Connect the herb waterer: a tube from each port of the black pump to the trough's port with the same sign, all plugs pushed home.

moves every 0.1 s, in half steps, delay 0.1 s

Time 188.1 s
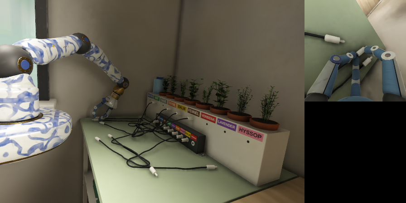C510 R429577504454588484436480574018t500494647i530517647m492507647e414476464

hold
hold
hold
hold
R502480498502502502500
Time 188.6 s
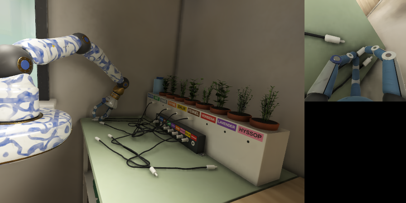C510 R430577504454588484436480574018t500495647i531518647m492507647e414476464

R509458498503508507500
R524428493507520518500
R537406487511534527500
R556404477512552529500
R565414470512566529500
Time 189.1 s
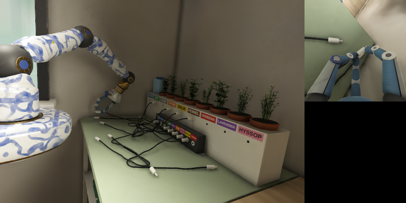C510 R434563502443582497451469581018t500495647i531518647m492507647e420468458

R568434469512576523500
R564452468511582518500
R557466469509584514500
R553476468508586510500
R549482471507586507500e479446455
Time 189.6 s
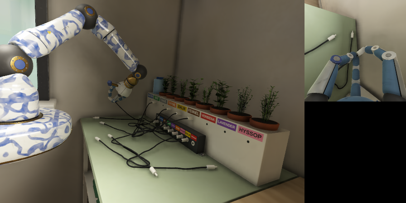C510 R451546496446567550523455586018t500495647i531518647m492507647e428450441

R544488472507586506500e469452461
R542494474505584503500e466458465
R540498475504580503500e465464472
R539502479502574502500e464474485
R538506483502572502500e462484496
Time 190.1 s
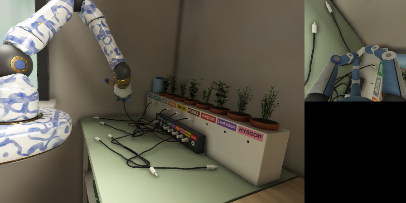C510 R465543489498561579579453539018t500495647i531518647m492507647e421438431

R538510483500570500500e460492508
R540514486498566502500e457500520
R545518489497566504500
R551526490494568507500
R560534496491564516500
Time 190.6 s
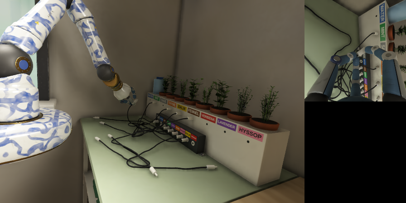C510 R477545484541562567588455488018t500495646i531518647m492507647e411436434

R567542503489556526500
R567544512489544526500
R560542516491530523500
R544532515495518513500
R527520509499508504500
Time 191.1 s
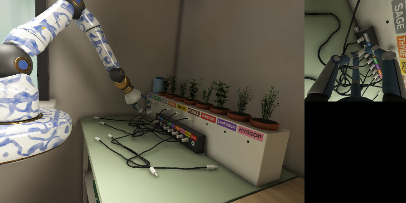C510 R496558483554577533578468446018t500495646i531518647m492507647e418444440

R511508508500502500500
hold
hold
hold
hold
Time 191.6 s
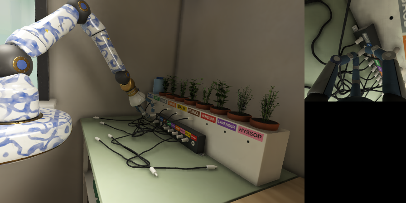C510 R499560484554579530576470443018t500495646i531518647m492507647e421447442

hold
R500510500500498500500
R502520502500494500500
R503530505500492500500
R504536503500492500500
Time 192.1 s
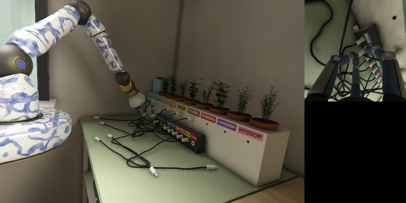C510 R499563485553579531578469445018t500495646i531518647m492507647e422448443

R509536496500494500500
R515530489
R518518479
R520502473
R517496479
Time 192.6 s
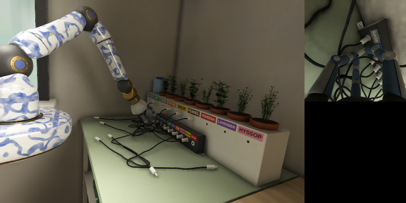C510 R502571483552579533580469448018t500495646i531518647m492507647e429453444

R511494488
hold
hold
hold
hold
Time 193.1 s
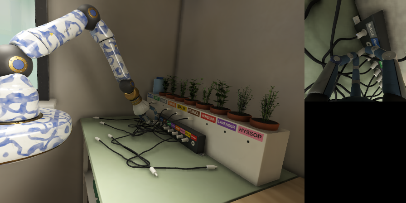C510 R505570480552579533580469448018t500495646i531518647m492507647e431452441

hold
R504504501500498500500
R505506503
R507506504500498500500
R505504503
R504502501500498500500
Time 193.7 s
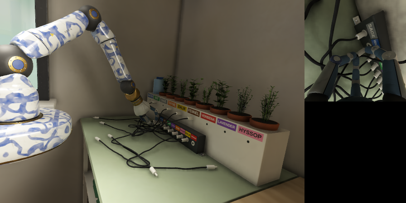C510 R506571480551579534581469449018t500495646i531518647m492507647e433453441

hold
hold
R505500505
R512500511
R514496509
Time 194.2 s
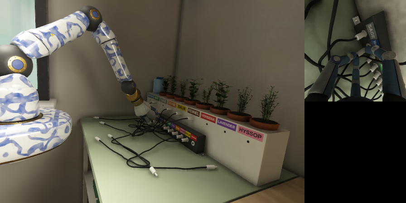C510 R506571481551579534581469450018t500495646i531518647m492507647e434454441

R509494504500500498500
R504498503508504489500e470514535
R502504502515506478500
R500506502516506473500
R500508500516508471500
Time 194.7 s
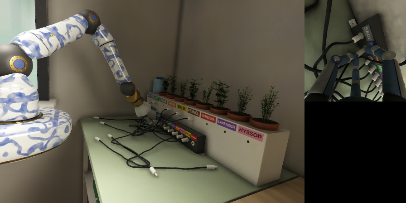C510 R508571482557573537578466447018t500495647i531518647m492507647e429457447

R502508500518508471500
R502506500516508471500
R502504498510506480500
R504500501
hold
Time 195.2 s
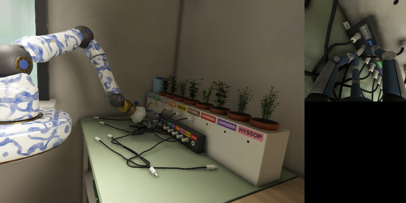C510 R508572482574553542566458438018t500495647i531518647m492507647e419470459

hold
Ri492496500
Ri485492501
Ri485492500
Ri488493500
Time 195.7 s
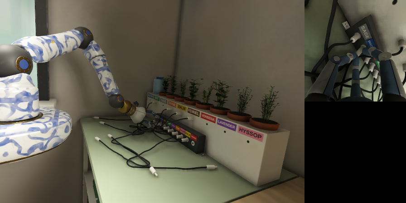C510 R508572482574552542565457437011t500495647i522513648m492507647e419470460

Ri494496499
hold
hold
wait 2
R504492499
R505486495
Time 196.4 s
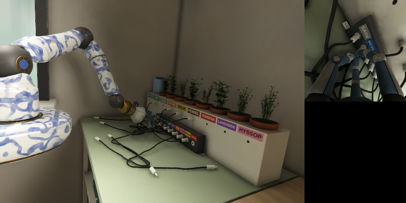C510 R508572482574552542565457437005t500495647i514508647m492507647e418470460

R509490498
R512496502
R519498508
R526496511e508508500
R534498513e512512500
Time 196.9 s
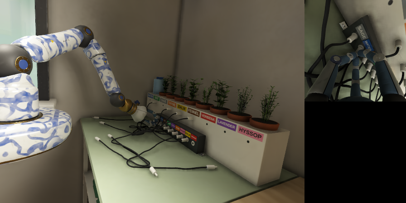C510 R509570482574552542565457437005t500495647i514508647m492506646e419469459

R538496516t500509496m508494496
R534496515t500511496m510496496
R532496515
Rt500510496
hold
hold
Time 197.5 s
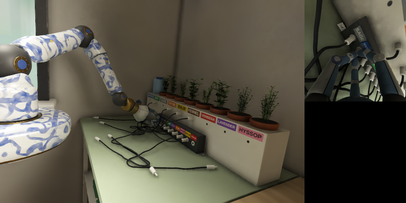C510 R511570483574553542566457438005t500495647i514508647m490504646e421469458

R519500508
R509502504
R500502500
R495502495500500498500
R495502495t500511495m511495496
Rt500512495
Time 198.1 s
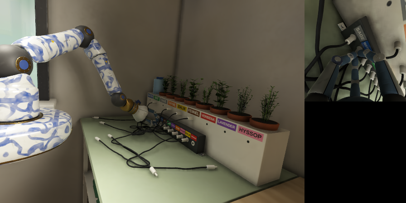C510 R510570483574552542565457437004t500496647i514508647m491504647e420469459

hold
hold
hold
R498500498t500497498i494497500m500499499
Rt500486498i499500500m495502499
R496498497t500479497i505503500m489506499
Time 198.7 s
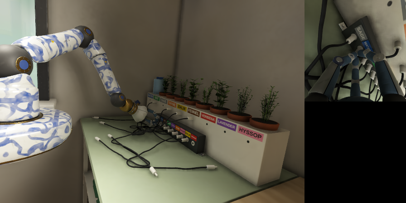C510 R510570482575552542565457437003t500496648i513507647m492505647e419469459

R493498496t500478497m488506498
R483490494499496504500t500487499m490505499
R467482489496490507500t500493500m493503500
R445466489489480512500t500507498i484491492m514492494e491432462
R426454491484468517500t500525489i466480474m534480477e494408440
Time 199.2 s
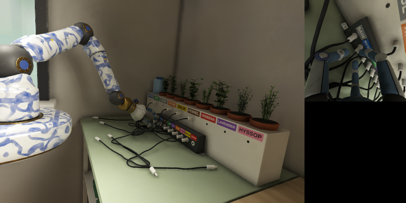C510 R506568481572554544568458440031t500474644i517510647m479512645e419465457

R425452495486456518500t500537477i458476455m544475458e509408426
R436458501489446514500t500529481i468483465m534481466
R444466505492442509500t500490508i515512509m488511509
R452472505495440505500m488511509
R456478505495438505500e532478453
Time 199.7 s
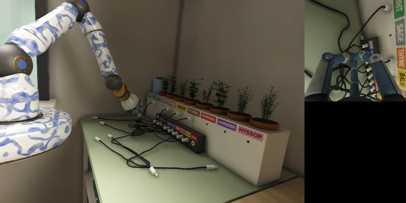C510 R487558480543568560590462478000t500489641i504499639m493501640e421444439

R460480506495436505500t500497501i508506503e527488467
R458484506495432503500e529498477
R458488506496430501500t500499500m499501500e527506489
R454494505495426503500e524516501
R450498504493422503500e522522513
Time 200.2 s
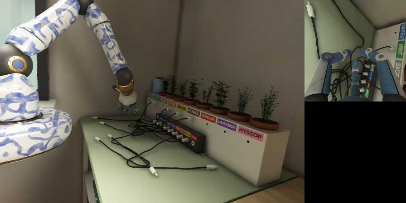C510 R474554482501572570587465535025t500480646i518510646m482510647e428441431

R444504505492418500500
R436514505489418496500
R427530506485422493500
R423546509482430488500
R433558509483448484500
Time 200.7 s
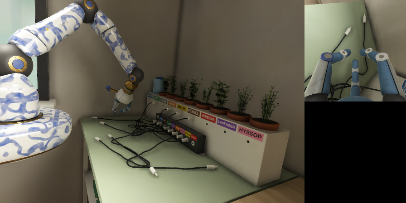C510 R456557483458579545539471588026t500479647i518511647m482511647e430448438

R449560510487468485500
R468548508490484490500
R482532507495492495500
R493514503498496498500
hold
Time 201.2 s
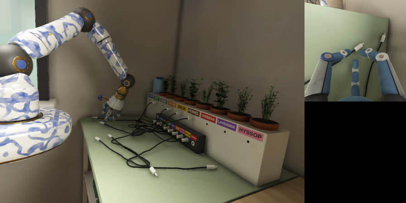C510 R444571485456587522508479597026t500479647i518511647m482511647e424454447

R500498500
hold
hold
hold
R498506502500504500500
R495514503500506500500
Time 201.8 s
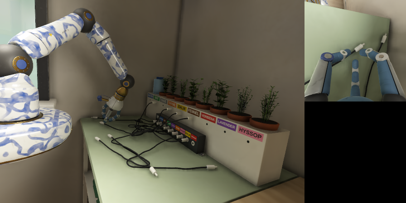C510 R444572485457587522508479597026t500479647i518511647m482511647e424455448

R491520504500508500500
R489524504500508500500
R493520503500506500500
R495512503
R498506502
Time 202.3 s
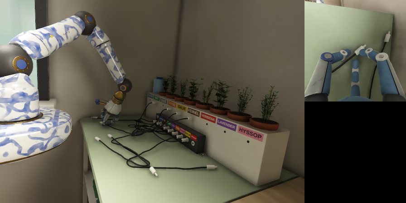C510 R442577486458587525514479597025t500479647i518511647m483511646e424457449

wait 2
R498502502m498499500
R498500502
Rm497499501
R500500500
hold
Rt500499500
hold
Rm497500501
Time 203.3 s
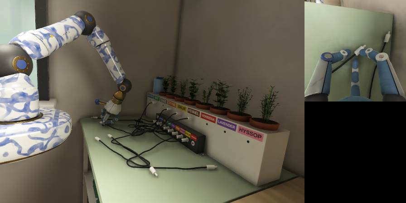C510 R441577486458587525514479597025t500479646i518511647m483510646e424457449

Rt500509500i510505500m499500500
Rt500521498i513507500m512493499
Rt500522496m516491497
Rt500511497
Rt500501499
Rt500500499
